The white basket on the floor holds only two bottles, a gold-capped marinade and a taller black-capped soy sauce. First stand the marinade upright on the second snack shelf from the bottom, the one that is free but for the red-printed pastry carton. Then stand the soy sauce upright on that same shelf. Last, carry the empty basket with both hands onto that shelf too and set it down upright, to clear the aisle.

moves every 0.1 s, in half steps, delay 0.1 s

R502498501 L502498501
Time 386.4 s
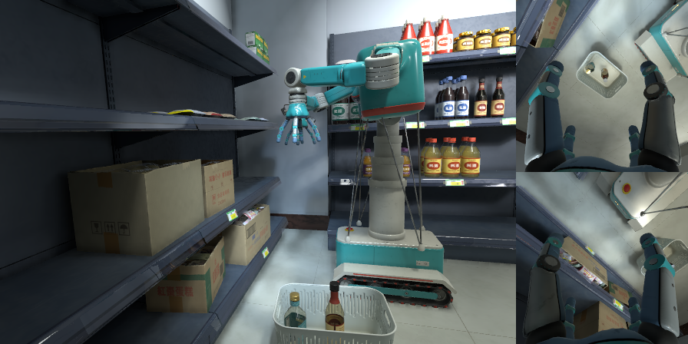C507 R554514641500600499471499404126t500427623i572500623m500572623r428500623e591460704 L537508526501600499529500596126t500573623i573500623m500427623r427500623e593458481

Ri502500499r498500499
Ri509500496r491500496
Ri512500494r488500494
Ri519500488r481500488
Ri515500490r485500490
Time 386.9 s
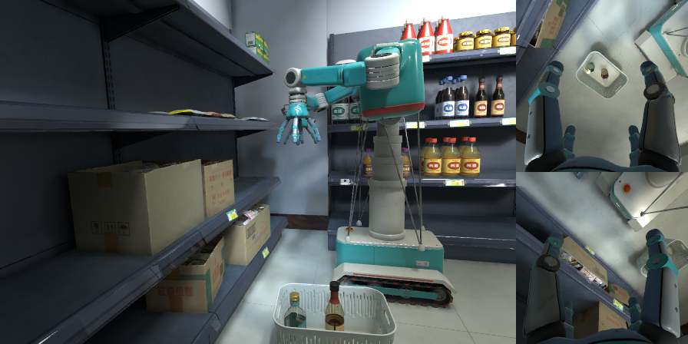C507 R554514641500600499471499404126t500427623i581500619m500572623r419500619e591460704 L537508526501600499529500596126t500573623i573500623m500427623r427500623e593458481

Ri511500492r489500492
Ri507500495r493500495
hold
R501496498
R499502496498502501500
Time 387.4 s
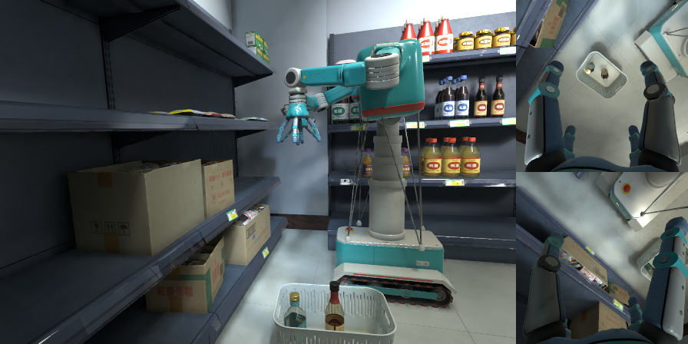C507 R554514641500600499471499404126t500427623i596500609m500572623r404500609e591460704 L537508526501600499529500596126t500573623i573500623m500427623r427500623e593458481

R493520479493506504500
R486550454486512506500e515546471
R483580430478518510500e528574454
R485600416473524515500e542588441
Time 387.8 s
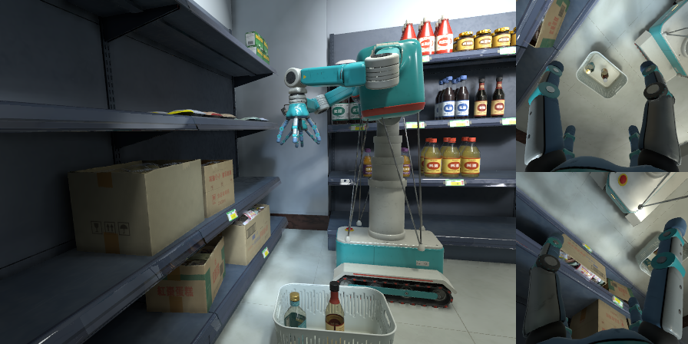C507 R552520636497600494467493406126t500427623i595500610m500572623r405500610e592464701 L537508526501600499529500596126t500573623i573500623m500427623r427500623e593458481

R491604410470526516500e552588434
R501598411473526515500e555580433
R508584423478522512500e553566438 L501498498
R510560443483516510500e543546452
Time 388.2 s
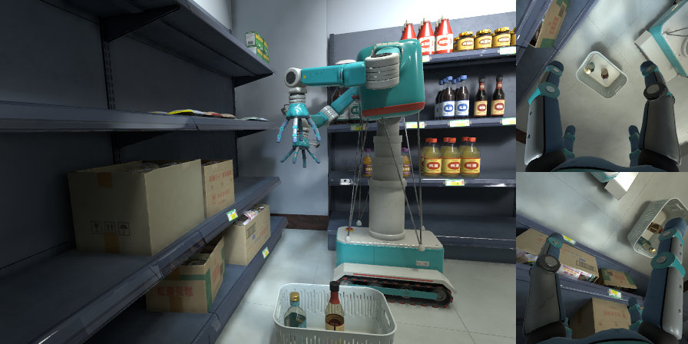C507 R549542616485596475452471417126t500427623i595500610m500572623r405500610e602482687 L537508526501600499529500596126t500573623i573500623m500427623r427500623e593458481

R509532467490508505500e527524472
R505510489
hold
hold
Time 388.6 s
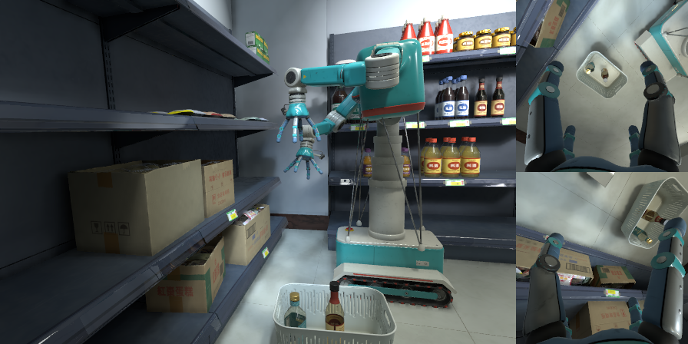C507 R551550608479593469448462423126t500427623i595500610m500572623r405500610e608489680 L537508525501600499529500596126t500573623i573500623m500427623r427500623e593458481

hold
hold
R500496500
R502494499
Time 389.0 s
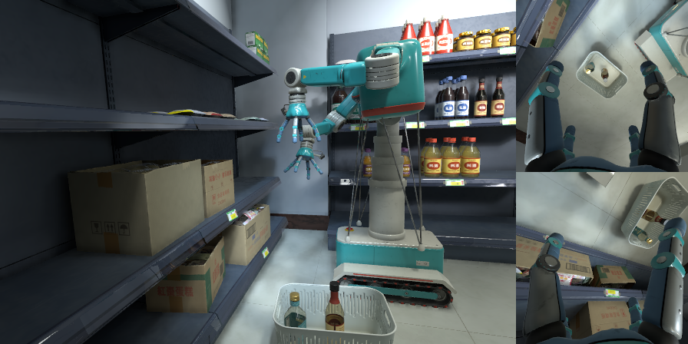C507 R551550608479593469448462423126t500427623i595500610m500572623r405500610e608489680 L537508525501600499529500596126t500573623i573500623m500427623r427500623e593458481

hold
hold
R500498500
Li502500499r498500499
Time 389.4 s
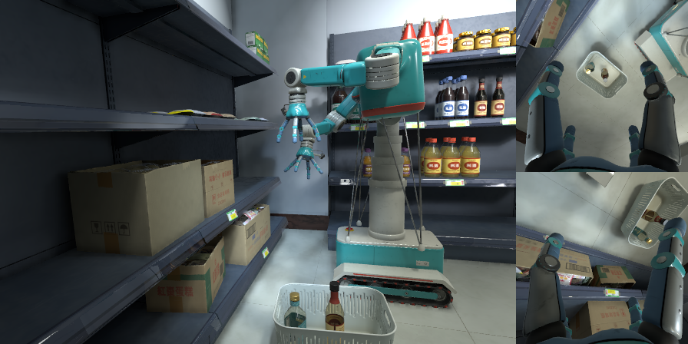C507 R551550608479593469448462423126t500427623i595500610m500572623r405500610e608489680 L537508526501600499529500596126t500573623i573500623m500427623r427500623e593458481

Li508500496r492500496
Li514500492r486500492
Li519500488r481500488
Li516500490r484500490
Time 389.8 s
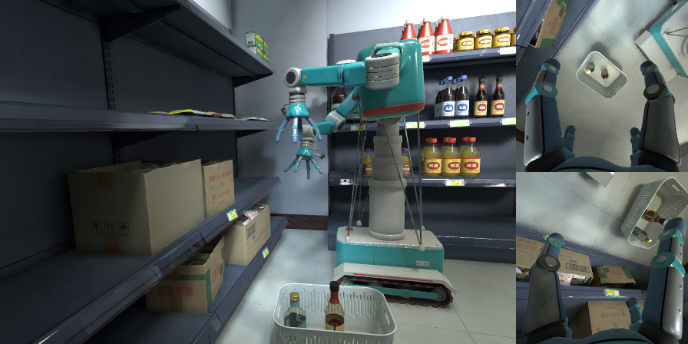C507 R551550608479593469448462423126t500427623i595500610m500572623r405500610e608489680 L537508526501600499529500596126t500573623i579500620m500427623r421500620e593458481

Li511500492r489500492
hold
hold
hold
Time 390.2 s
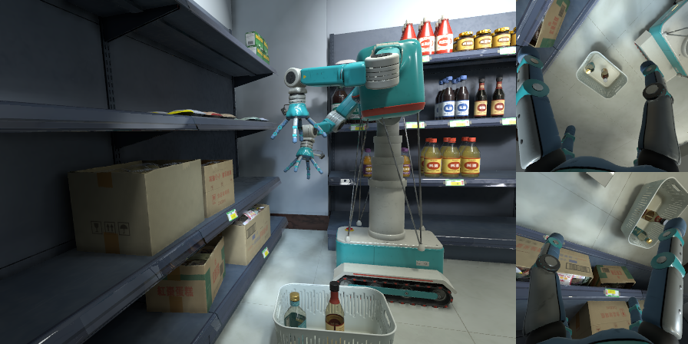C507 R551550608479593469448462423126t500427623i595500610m500572623r405500610e608489680 L537508526501600499529500596126t500573623i595500610m500427623r405500610e593458481

Li501500499r499500499
L501506496496506501500
L501522490489516501500
L498536485480528503500
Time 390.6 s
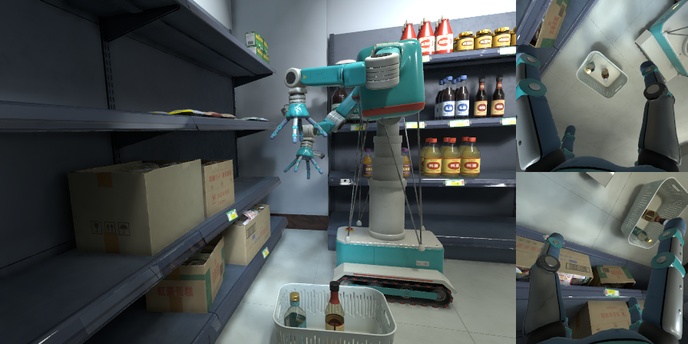C507 R551550608479593469448462423126t500427623i595500610m500572623r405500610e608489680 L537508525501600498530502595126t500573623i596500608m500427623r404500608e593458481

L500546479475538501500
L501554473468550501500
L501560467463558500500
L502560465457566496500
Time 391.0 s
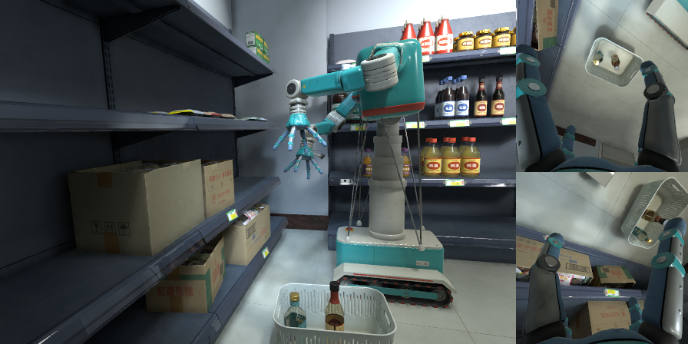C507 R551550608479593469448462423126t500427623i595500610m500572623r405500610e608489680 L537518520497598480555518581126t500573623i596500608m500427623r404500608e592459482

L503556468454572493500
L504552470453576489500
L504546472454576487500
L503538476456574487500
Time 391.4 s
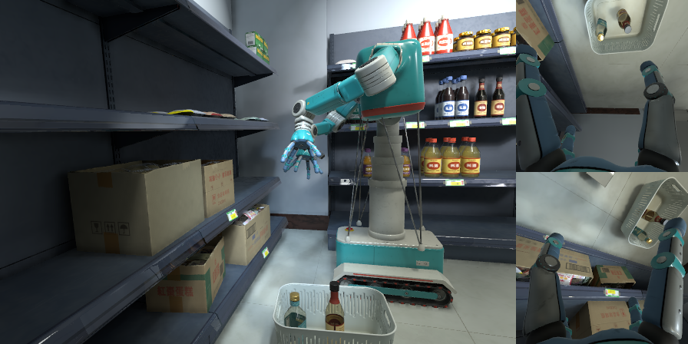C507 R551550608479593469448462423126t500427623i595500610m500572623r405500610e608489680 L537531513484587454589533532126t500573623i596500608m500427623r404500608e589461484

L503530484458570486500
L503524488460562486500
L502518494466552488500
L503512497474540490500
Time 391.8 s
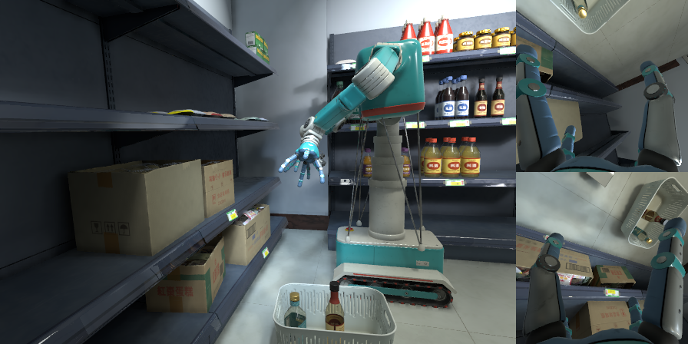C507 R551550608479593469448462423126t500427623i595500610m500572623r405500610e608489680 L537538508465573441593524474126t500573623i596500608m500427623r404500608e588463486

L504506499483528493500
L502502501493514496500
hold
hold
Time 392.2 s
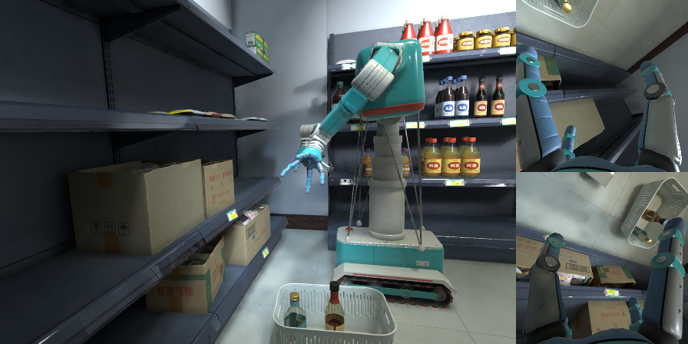C507 R551550608479593469448462423126t500427623i595500610m500572623r405500610e608489680 L537540508455567441586514451126t500573623i596500608m500427623r404500608e588464486

hold
hold
L502496499
L502494499e494494500
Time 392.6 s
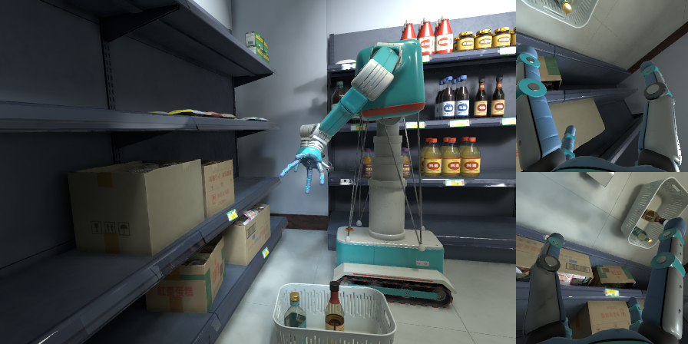C507 R551550608479593469448462423126t500427623i595500610m500572623r405500610e608489680 L537540508456567441586514451126t500573623i596500608m500427623r404500608e588464486

hold
hold
hold
hold
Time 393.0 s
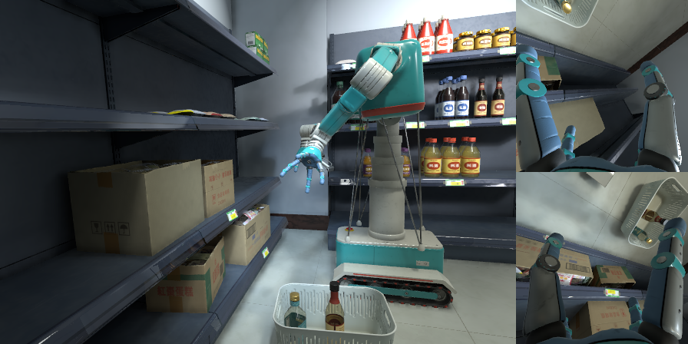C507 R551550608479593469448462423126t500427623i595500610m500572623r405500610e608489680 L537540508456567441586514451126t500573623i596500608m500427623r404500608e587463486

R502500501 L502502499
R502508501e504514499 L502508499e508518500
R502518501e505526497 L502516501498500499500e511532499
R502526499e502534499 L502524501e509538498
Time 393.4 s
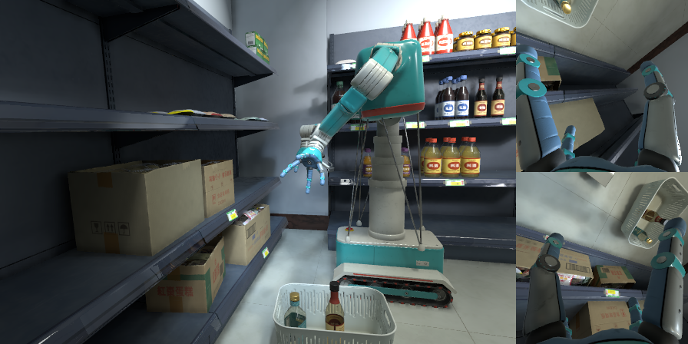C507 R551551608479593469448462424126t500427623i595500610m500572623r405500610e608490680 L537541508456567441586513451126t500573623i596500608m500427623r404500608e588464486

R501530498e502540501 L500532500e507542498
R500538500e502548499 L500538500e509548498
R502546501e502550499 L500546500e508554500
R502548501e502550499 L502548501e508554502
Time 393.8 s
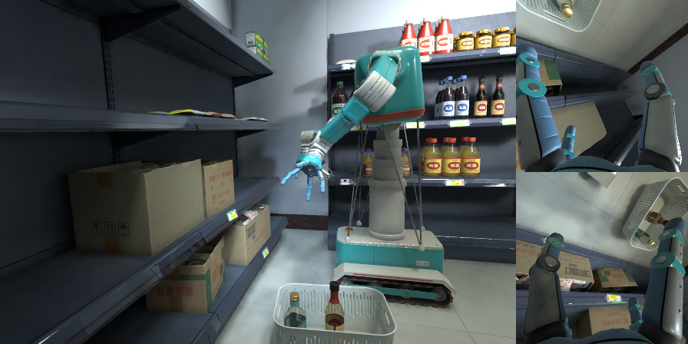C507 R551559608479593469448462424126t500427623i595500610m500572623r405500610e609499680 L537549508456567440586513451126t500573623i596500608m500427623r404500608e590474486

R502546499e502550499 L502546501e506552500
R501540498e500548500 L502540501e504546499
R500538500e498548501 L502538501e502544499
R500538500e499548502 L500538500e502544499
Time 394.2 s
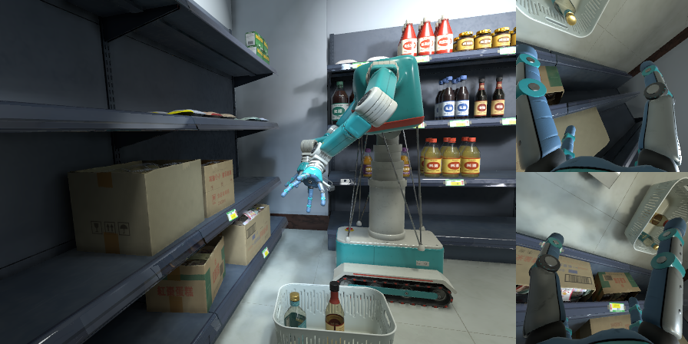C507 R551569608479593469448462423126t500427623i595500610m500572623r405500610e609509679 L537559508456567440586513451126t500573623i596500608m500427623r404500608e591485486

R502540501e499548502 L501540498e502544499
R502536501e498546501 L502538499e502542499
R500534500501500498500e497546503 L502534501e502540499
R500538500e498548501 L500538500e502544499
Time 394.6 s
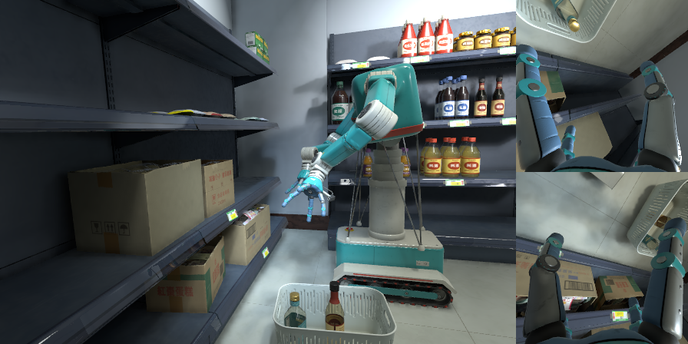C507 R551578608479593469448462424126t500427623i595500610m500572623r405500610e609520680 L538568508456567440586513451126t500573623i596500608m500427623r404500608e591494486

R501538498e499550502 L500538500e501544498
R502540499e499550504 L502540501501500498500e501544498
R502542501e499550504 L502542499e502546501
R502540501e499550504 L501540498e502546501
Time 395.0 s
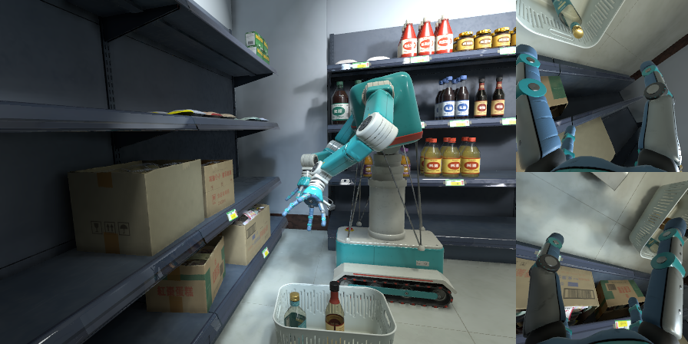C507 R552587608480593469447463424126t500427623i595500610m500572623r405500610e609531680 L538577508456567440586512451126t500573623i596500608m500427623r404500608e592504486

R501536498e499550504 L500536500e501542498
R501538498e499552502 L500538500e500544500
R500542500e499552502 L500542500e500546500
R500542500e499552504 L502542501e502546501
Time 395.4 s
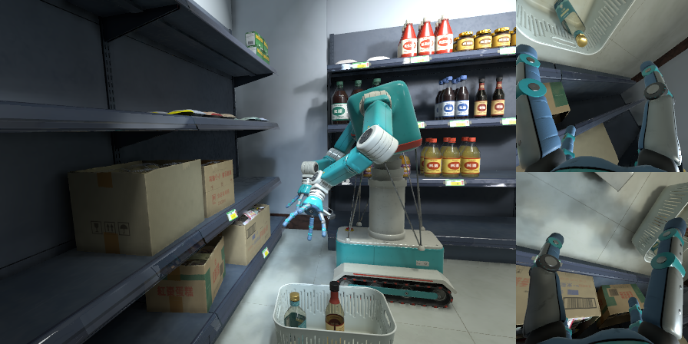C507 R552597608480593469447463423126t500427623i595500610m500572623r405500610e608542681 L538587508457568440586512451126t500573623i596500608m500427623r404500608e592514485

R500540500e499552504 L502540501e502546501
R500538500e499552504 L500538500e502544501
R500538500e499550504 L500538500e500544500
R502540501e499550504 L500540500e502544501
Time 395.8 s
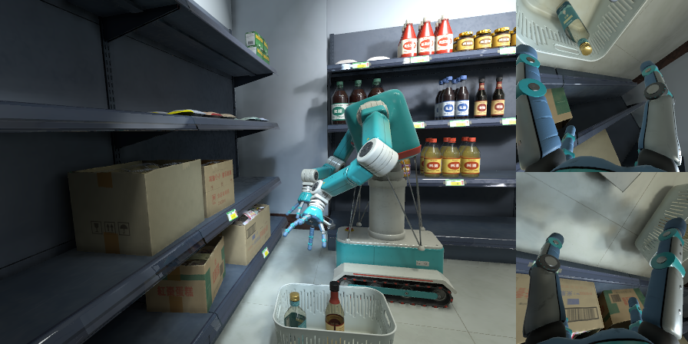C507 R552606608480593469447463424126t500427623i595500610m500572623r405500610e608553681 L538596508457568440586512451126t500573623i596500608m500427623r404500608e592523485

R502538501e499550504 L502538501e502542501
R500538500e499550502 L500538500e504544501
R498536499e499550502 L500536500e504544499
R498536499e499552502 L500538500e504544499
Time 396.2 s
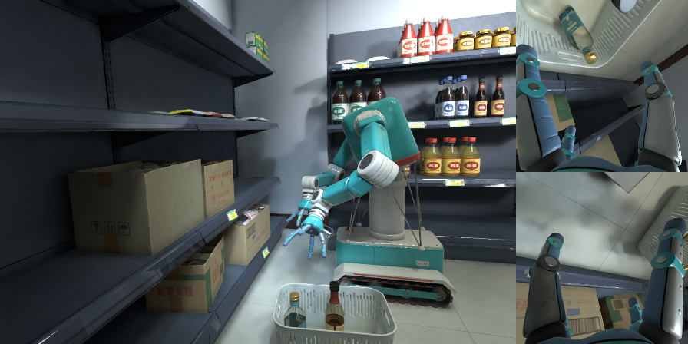C507 R552615608480593469447463424126t500427623i595500610m500572623r405500610e607564682 L538605508457567440586512451126t500573623i596500608m500427623r404500608e593533485

R500536500e499552502 L500536500499500502500e504544499
R500534500499500502500e499552502 L500534500e506544500
R500526500e499550502 L500526500e507540498
R498518499e500538500 L500518500e509532498
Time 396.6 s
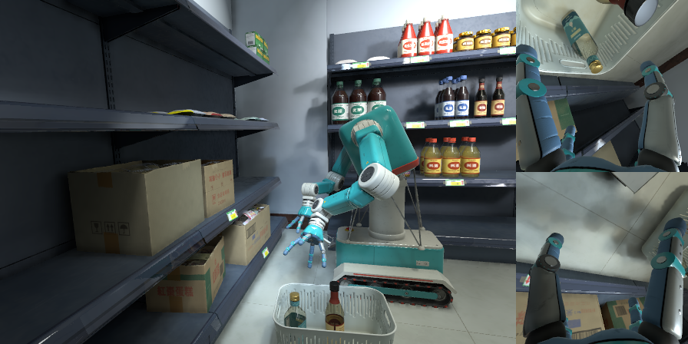C507 R551624608479593469447463424126t500427623i595500610m500572623r405500610e607575682 L538614508456567440586513451126t500573623i596500608m500427623r404500608e594543485

R498508499e501522498 L498510501e512524501
R498500499 Le512516503
L500500500499500502500
hold
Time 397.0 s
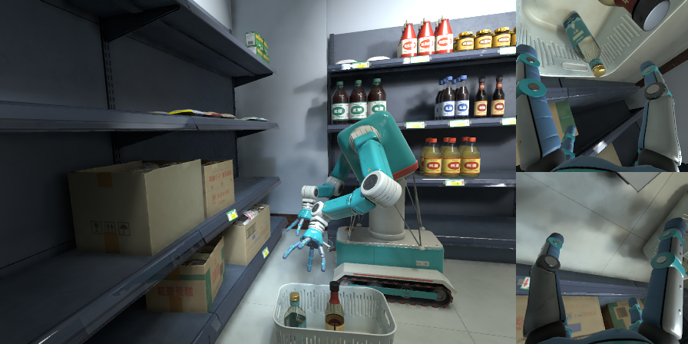C507 R551626608479593469448462424126t500427623i595500610m500572623r405500610e607581682 L537616508456567440586513451126t500573623i596500608m500427623r404500608e595548485

hold
hold
L499528487490506499500t500497500m500504500
L498558477480512496500t500488500m500512500
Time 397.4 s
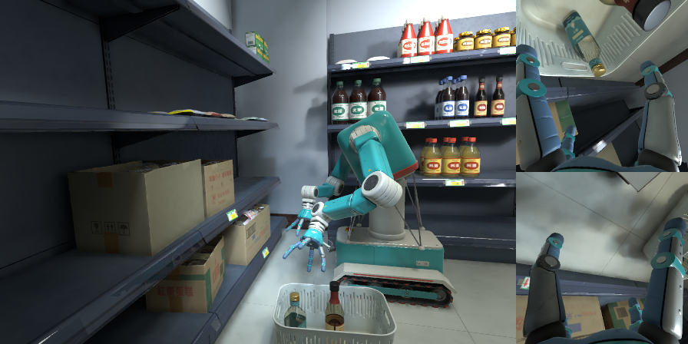C507 R551626608479593469448462424126t500427623i595500610m500572623r405500610e607581682 L537616508456567440586513451126t500573623i596500608m500427623r404500608e596548486

L498566477478512496500t500488500m500512500
L499556481482510499500t500490500m500511500
L500548485485508500500t500493500m500511500
L499540489490506499500t500494500m500511500
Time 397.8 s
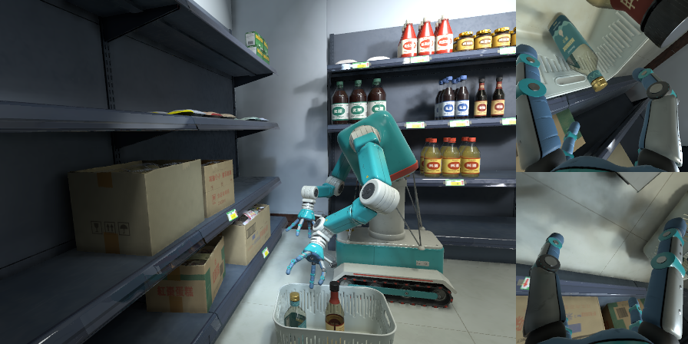C507 R551626608479593469448462424126t500427623i595500610m500572623r405500610e607581682 L536629503452558435582504443107t500560623i596500608m500440623r404500608e596555490

L498528493494504498500t500495500m500511500
L501518496496502499500t500495500m500511500
L501508498t500493500m500511500
Lt500492500m500512500
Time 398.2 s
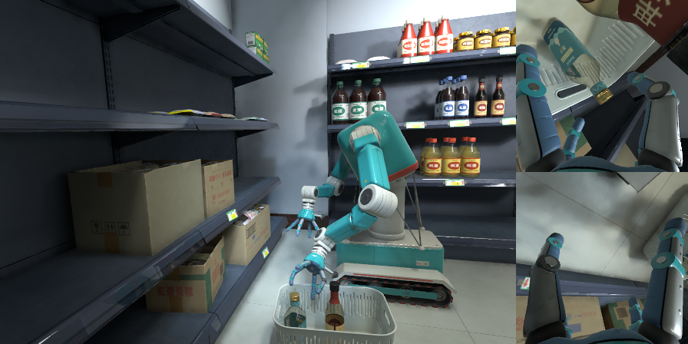C507 R551626608479593469448462424126t500427623i595500610m500572623r405500610e607581682 L536636501450555433580500440088t500553624i596500608m500452623r404500608e596560493

Lt500492500m500505500
Lt500492500m500505500
Lt500493500
Lt500499499m500504499
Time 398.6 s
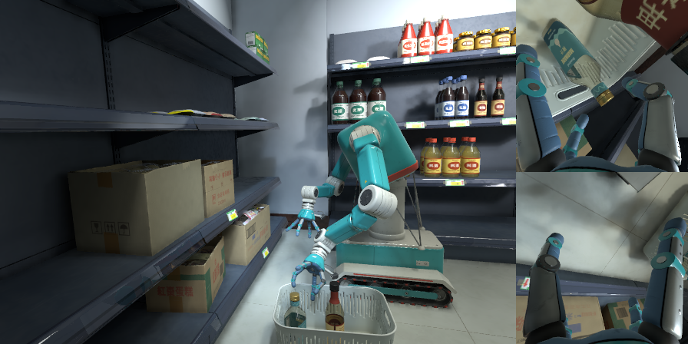C507 R551626608479593469448462424126t500427623i595500610m500572623r405500610e607581682 L536636501450555433580500440069t500544624i596500608m500462624r404500608e596560493

Lt500490497i498500502m500518495r502500502
L495502496t500494500i500500501m500505500r500500501
L477514487t500489501m500504501
L463526477t500491501m500501502
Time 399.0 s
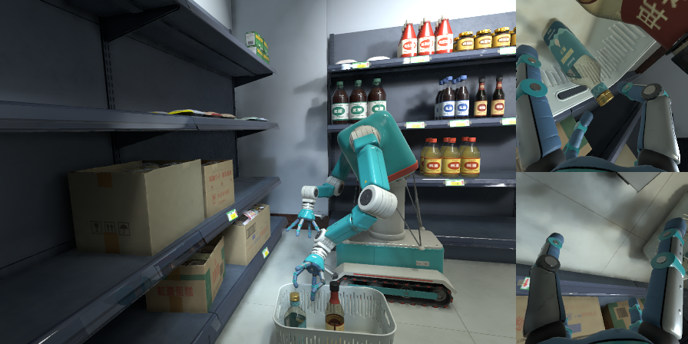C507 R551626608479593469448462424126t500427623i595500610m500572623r405500610e607581682 L536637501450555433580500440049t500535622i596500609m500473621r404500609e595560493

L463528469t500494498m500510497
L472524469t500500499i501500499m500501500r499500499
L483516479t500494498m500508497
L491508489t500482494i499500501m500521490r501500501
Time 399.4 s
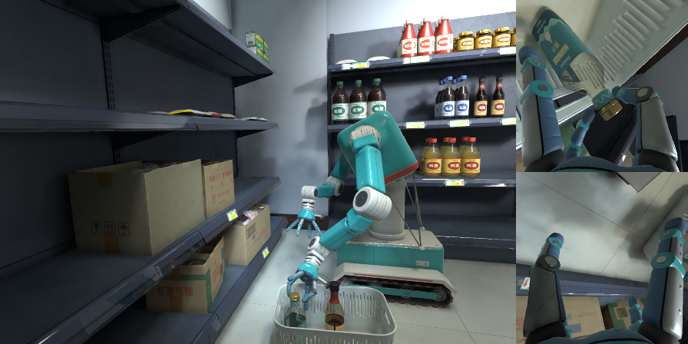C507 R551626608479593469448462424126t500427623i595500610m500572623r405500610e607581682 L528643495450554433580500440038t500528622i594500610m500477622r406500610e592562496

L497502495t500473486i497500503m500534478r503500503
Lt500504502i502500498m500492503r498500498
Lt500508504m500487505
Lt500510505m500485506
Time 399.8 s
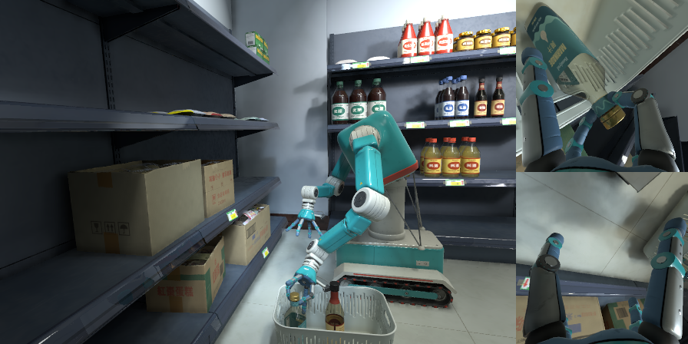C507 R551626608479593469448462424126t500427623i595500610m500572623r405500610e607581682 L527644494450555433580500440021t500519620i593500612m500485619r407500612e591563496

Lt500505502m500492503
Lt500501500m500499501
L500498500t500493499m500507499
L499500498
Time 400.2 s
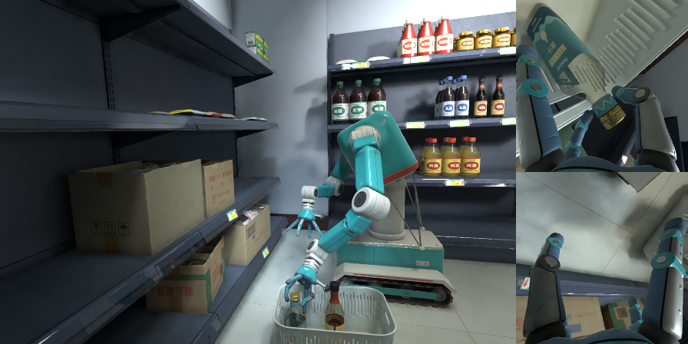C507 R551626608479593469448462424126t500427623i595500610m500572623r405500610e607581682 L527644493450555433580500440042t500527624i596500609m500472624r404500609e591563496

Lm500506500
L501500498t500495500m500506500
Lt500495500m500505500
Lt500501500m500506500
